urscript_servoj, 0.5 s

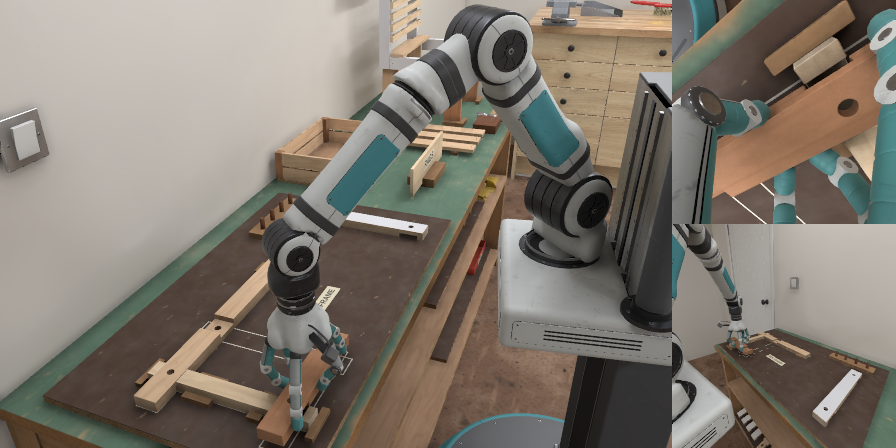R joints -38 29 104 0 48 47, 473 322 54, -2 -1 -100, 99 -17 -1, 42, tips 0 -30 146, 90 -31 144, 15 24 145, -16 24 146, -89 -29 145. Torso joints 577. Base. Camera 227 1034 743, 22 -85 -47, -97 -23 -3
servoj([-0.6586, 0.5014, 1.8234, 0.0077, 0.8313, 0.8202])
rq_move(187)
set_thumb([0.000, -0.030, 0.146])
set_index([0.090, -0.031, 0.144])
set_middle([0.015, 0.024, 0.145])
set_ring([-0.016, 0.024, 0.146])
set_little([-0.089, -0.029, 0.145])
set_torso([0.577])
set_base([0.000, 0.000, 0.0000])

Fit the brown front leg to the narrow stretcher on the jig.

servoj([-0.6579, 0.5203, 1.8285, 0.0079, 0.8064, 0.8191])
rq_move(211)
set_thumb([0.000, -0.001, 0.129])
set_index([0.090, -0.029, 0.145])
set_middle([0.022, -0.003, 0.135])
set_ring([-0.019, 0.000, 0.136])
